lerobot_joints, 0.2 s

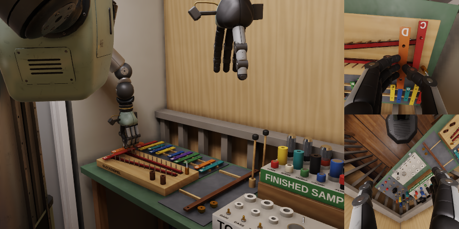R joints 131 18 -105 117 -71 35 99, 410 -33 466, 0 0 -100, 0 100 0, 126, tips 0 -75 145, 23 74 147, 0 74 147, -23 74 147. L joints 75 119 -127 110 -40 -8 28, 102 591 95, 0 0 -100, -69 73 0, 3, tips 0 10 145, 23 -11 146, 0 -11 147, -23 -11 147. Torso joints 914. Base. Camera 251 -706 531, 3 97 -24, 100 -4 -3
{"right_j1.pos": 131.4, "right_j2.pos": 18.4, "right_j3.pos": -104.6, "right_j4.pos": 116.8, "right_j5.pos": -70.7, "right_j6.pos": 34.6, "right_j7.pos": 99.3, "right_grip.pos": 100, "right_thumb_x.pos": 0.0, "right_thumb_y.pos": -75.3, "right_thumb_z.pos": 145.1, "right_index_x.pos": 23.0, "right_index_y.pos": 73.6, "right_index_z.pos": 146.7, "right_middle_x.pos": 0.0, "right_middle_y.pos": 73.6, "right_middle_z.pos": 146.7, "right_ring_x.pos": -23.0, "right_ring_y.pos": 73.6, "right_ring_z.pos": 146.7, "left_j1.pos": 74.8, "left_j2.pos": 119.1, "left_j3.pos": -126.9, "left_j4.pos": 110.0, "left_j5.pos": -39.5, "left_j6.pos": -8.0, "left_j7.pos": 28.0, "left_grip.pos": 2, "left_thumb_x.pos": 0.0, "left_thumb_y.pos": 9.9, "left_thumb_z.pos": 144.7, "left_index_x.pos": 23.0, "left_index_y.pos": -11.3, "left_index_z.pos": 146.2, "left_middle_x.pos": 0.0, "left_middle_y.pos": -10.9, "left_middle_z.pos": 147.2, "left_ring_x.pos": -23.0, "left_ring_y.pos": -10.9, "left_ring_z.pos": 146.9, "t1.pos": 913.6, "forward.pos": 0.0, "left.pos": 0.0, "turn_left.pos": 0.0}

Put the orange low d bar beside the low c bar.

{"right_j1.pos": 131.5, "right_j2.pos": 18.3, "right_j3.pos": -104.7, "right_j4.pos": 116.5, "right_j5.pos": -70.8, "right_j6.pos": 34.8, "right_j7.pos": 99.1, "right_grip.pos": 100, "right_thumb_x.pos": 0.0, "right_thumb_y.pos": -75.3, "right_thumb_z.pos": 145.1, "right_index_x.pos": 23.0, "right_index_y.pos": 73.6, "right_index_z.pos": 146.8, "right_middle_x.pos": 0.0, "right_middle_y.pos": 73.6, "right_middle_z.pos": 146.8, "right_ring_x.pos": -23.0, "right_ring_y.pos": 73.6, "right_ring_z.pos": 146.8, "left_j1.pos": 75.1, "left_j2.pos": 120.6, "left_j3.pos": -129.1, "left_j4.pos": 109.1, "left_j5.pos": -37.9, "left_j6.pos": -7.4, "left_j7.pos": 25.7, "left_grip.pos": 0, "left_thumb_x.pos": 0.0, "left_thumb_y.pos": 1.0, "left_thumb_z.pos": 140.8, "left_index_x.pos": 23.0, "left_index_y.pos": -7.7, "left_index_z.pos": 144.8, "left_middle_x.pos": 0.0, "left_middle_y.pos": -4.5, "left_middle_z.pos": 145.0, "left_ring_x.pos": -23.0, "left_ring_y.pos": -5.2, "left_ring_z.pos": 144.8, "t1.pos": 912.3, "forward.pos": -0.1, "left.pos": 0.0, "turn_left.pos": 0.0}
